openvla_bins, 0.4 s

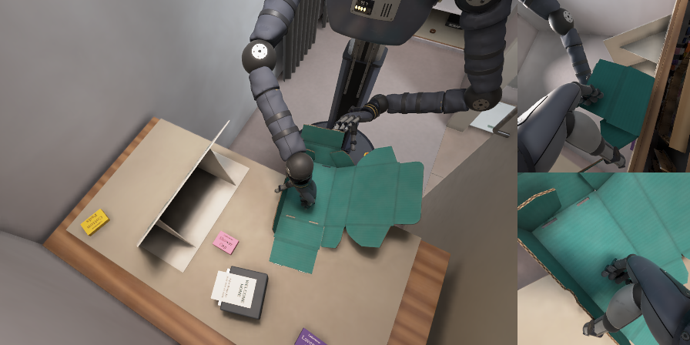R 112 72 983, -46 40 79, 89 24 40, 84, tips 16 -7 123, 21 90 126, 4 93 125, -13 91 122, -28 93 108. L 301 -110 1039, -33 94 -10, 76 32 56, 96, tips 15 13 123, 21 -105 124, 4 -107 125, -12 -107 122, -28 -104 102. Base. Camera 1782, -7 -46 -89

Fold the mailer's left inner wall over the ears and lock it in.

128 128 128 128 128 128 223 128 128 128 128 128 128 128 128 128 128 128 128 128 128 128 125 153 113 81 127 155 255 128 128 128 128 128 128 128 128 128 128 128 128 128 128 128 128 128 128
